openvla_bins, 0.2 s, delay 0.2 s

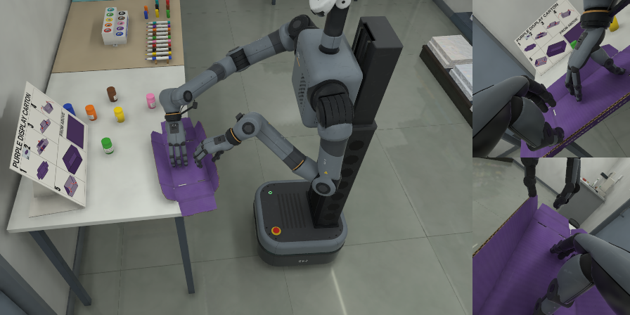R -213 -19 1557, 5 69 72, 10 71 -69, 96, tips 16 -18 119, 29 106 123, 6 107 124, -18 107 121. L -105 6 1443, -26 66 70, 94 1 34, 39, tips 18 -23 123, 26 -78 125, 6 -79 124, -15 -78 121. Base. Camera 1989, 2 -65 -76

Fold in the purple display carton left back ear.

128 128 128 128 128 128 248 128 128 128 128 128 128 128 128 128 128 128 128 109 147 111 131 135 118 122 128 128 128 128 128 128 128 128 128 128 128 128 128 128 128
